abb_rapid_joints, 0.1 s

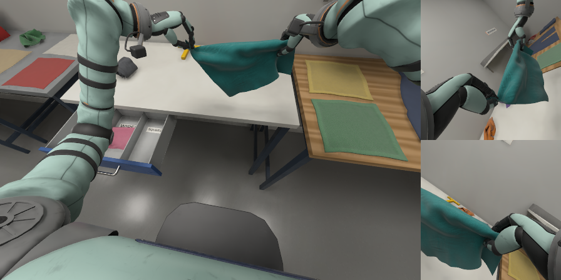R joints 84 58 -45 115 80 -95 104, 569 -96 1094, 27 27 -93, 96 0 28, 0, tips 13 37 102, 17 49 104, 4 49 104. L joints 55 39 0 109 93 -91 25, 569 152 1095, 35 -36 -87, -60 62 -50, 0, tips 12 -39 102, 17 -44 104, 4 -46 104. Torso joints 202. Base. Head 10 50. Camera 158 14 1305, 49 11 -87, 17 -98 -3
T_ROB_R: MoveAbsJ [83.9,57.6,-45.5,114.8,79.6,-94.8,103.8], vmax, fine, tool0;
T_ROB_R: g_MoveTo 0.0;
T_ROB_R: Set_thumb [13.5,37.2,101.7];
T_ROB_R: Set_index [16.6,49.1,104.3];
T_ROB_R: Set_middle [3.6,48.7,104.0];
T_ROB_L: MoveAbsJ [55.0,39.1,-0.1,109.4,92.6,-91.4,25.0], vmax, fine, tool0;
T_ROB_L: g_MoveTo 0.0;
T_ROB_L: Set_thumb [12.3,-38.9,101.8];
T_ROB_L: Set_index [17.3,-44.4,104.0];
T_ROB_L: Set_middle [3.6,-45.6,104.2];
Set_torso [201.7];
Set_base [0.0,0.0,0.0];
Set_head [10.0,50.0];

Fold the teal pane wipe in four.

T_ROB_R: MoveAbsJ [84.5,57.5,-45.7,114.6,80.2,-95.5,103.8], vmax, fine, tool0;
T_ROB_R: g_MoveTo 0.4;
T_ROB_R: Set_thumb [14.8,47.1,97.5];
T_ROB_R: Set_index [16.8,39.5,100.6];
T_ROB_R: Set_middle [3.7,45.7,102.7];
T_ROB_L: MoveAbsJ [54.7,39.1,-0.2,109.9,91.8,-91.3,25.6], vmax, fine, tool0;
T_ROB_L: Set_thumb [14.8,-49.2,96.7];
T_ROB_L: Set_index [16.8,-36.0,100.6];
T_ROB_L: Set_middle [4.1,-42.2,102.1];
